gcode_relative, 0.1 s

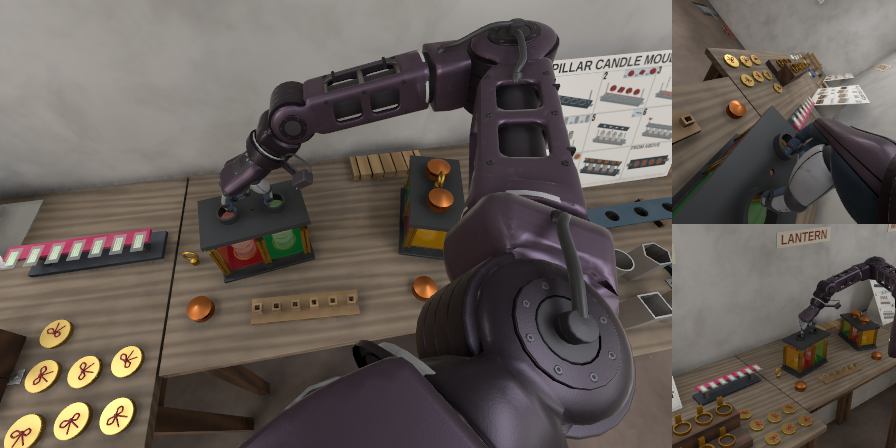R 457 -142 162, 11 -3 -99, 40 92 1, 31, tips 11 9 104, 12 67 105, 6 38 53, -9 35 47, -18 36 42. Base. Head -40 55. Camera 106 -49 579, 44 -37 -82, -64 -77 0

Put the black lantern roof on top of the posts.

G91 G1 X0.0 Y0.1 Z-1.6 A-0.1 B0.7 C-0.2 S15.7
